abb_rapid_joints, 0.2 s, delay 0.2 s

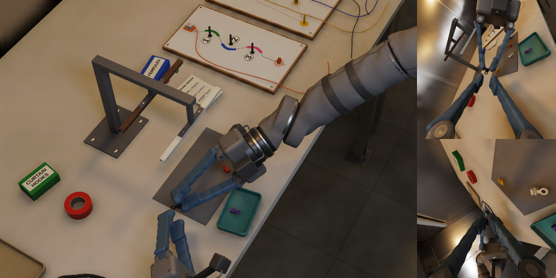R joints 96 41 -131 93 33 27 -33, 610 -66 79, 33 87 -38, -44 -21 -87, 9. L joints 69 37 -105 112 -15 -46 -129, 591 -18 76, 75 -62 -23, -45 -22 -87, 16. Camera 80 359 1142, 44 -42 -79, -74 -68 -5
T_ROB_R: MoveAbsJ [95.6,40.9,-131.0,93.0,32.6,26.6,-33.4], vmax, fine, tool0;
T_ROB_R: g_MoveTo 8.8;
T_ROB_L: MoveAbsJ [69.4,37.4,-104.7,111.8,-15.0,-46.4,-128.9], vmax, fine, tool0;
T_ROB_L: g_MoveTo 15.9;

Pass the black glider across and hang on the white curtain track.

T_ROB_R: g_MoveTo 5.9;
T_ROB_L: MoveAbsJ [69.7,34.6,-104.3,107.3,-15.2,-44.4,-128.6], vmax, fine, tool0;
